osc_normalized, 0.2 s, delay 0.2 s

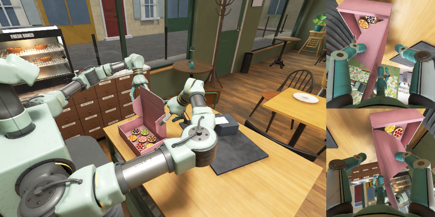R 549 2 197, -15 54 -83, -77 46 44, 75, tips 0 -45 146, 40 22 146, -40 23 147. L 555 222 197, -20 -53 -83, 79 41 -45, 75, tips 0 45 147, 40 -22 146, -39 -22 147. Base. Camera 116 -522 687, 52 66 -54, 78 -62 0

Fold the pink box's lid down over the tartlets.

[-0.133, 0.013, -0.043, 0.040, -0.201, 0.054, -0.05, 0.000, 0.000, 0.000, 0.000, 0.000, 0.000, 0.000, 0.000, 0.000, -0.132, -0.001, -0.042, -0.053, -0.194, -0.051, -0.04, 0.000, 0.000, 0.000, -0.002, -0.006, 0.000, 0.000, 0.000, 0.000, 0.000, 0.000, 0.000]
